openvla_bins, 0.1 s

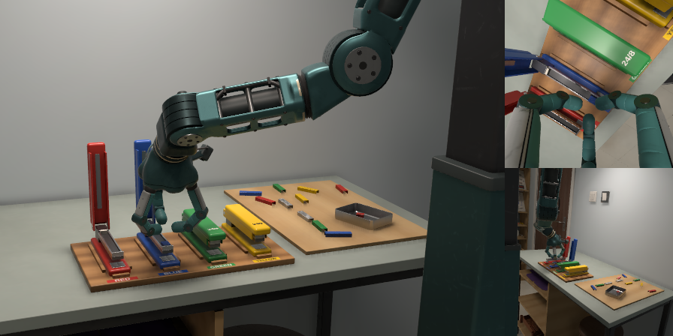R -149 106 1179, -11 90 42, 38 43 -82, 22, tips 0 -19 136, 17 10 136, -17 10 136. Base. Camera 473, 3 -97 -25

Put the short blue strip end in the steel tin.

128 130 129 128 128 128 38 128 128 128 128 128 128 128 128 128 128 128 128
